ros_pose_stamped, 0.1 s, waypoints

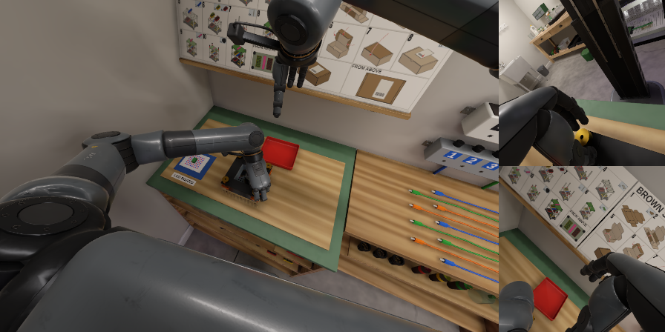R 503 50 454, 0 0 -100, 100 0 0, 96, tips 17 -13 122, 29 106 123, 6 107 125, -18 107 121. L 410 81 104, -1 0 -100, 78 63 -1, 34, tips 17 -21 123, 26 -72 125, 6 -72 124, -13 -40 67. Base. Head 16 56. Camera 119 20 714, 54 15 -83, 28 -96 0
right_pose: {position: {x: 0.5028, y: 0.0497, z: 0.4536}, orientation: {x: 0.707, y: 0.707, z: 0.000, w: 0.000}}
right_gripper: {position: 0.0960}
right_thumb: {thumb_x: 0.0168, thumb_y: -0.0127, thumb_z: 0.1219}
right_index: {index_x: 0.0291, index_y: 0.1060, index_z: 0.1235}
right_middle: {middle_x: 0.0056, middle_y: 0.1070, middle_z: 0.1246}
right_ring: {ring_x: -0.0180, ring_y: 0.1068, ring_z: 0.1211}
left_pose: {position: {x: 0.4104, y: 0.0809, z: 0.1045}, orientation: {x: -0.433, y: -0.902, z: 0.003, w: 0.002}}
left_gripper: {position: 0.0343}
left_thumb: {thumb_x: 0.0167, thumb_y: -0.0211, thumb_z: 0.1232}
left_index: {index_x: 0.0258, index_y: -0.0718, index_z: 0.1249}
left_middle: {middle_x: 0.0056, middle_y: -0.0720, middle_z: 0.1244}
left_ring: {ring_x: -0.0131, ring_y: -0.0404, ring_z: 0.0667}
base: {forward: 0.0000, left: 0.0000, turn_left: 0.000}
head: {pan: 0.279, tilt: 0.977}

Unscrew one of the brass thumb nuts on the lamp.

right_pose: {position: {x: 0.5028, y: 0.0491, z: 0.4536}, orientation: {x: 0.707, y: 0.707, z: 0.000, w: 0.000}}
left_pose: {position: {x: 0.4109, y: 0.0802, z: 0.1052}, orientation: {x: -0.429, y: -0.903, z: 0.002, w: 0.004}}
left_gripper: {position: 0.0181}
left_thumb: {thumb_x: 0.0167, thumb_y: -0.0311, thumb_z: 0.1232}
left_index: {index_x: 0.0248, index_y: -0.0664, index_z: 0.1249}
left_middle: {middle_x: 0.0056, middle_y: -0.0620, middle_z: 0.1244}
left_ring: {ring_x: -0.0132, ring_y: -0.0405, ring_z: 0.0663}
base: {forward: 0.0001, left: 0.0000, turn_left: 0.000}
head: {pan: 0.292, tilt: 0.973}
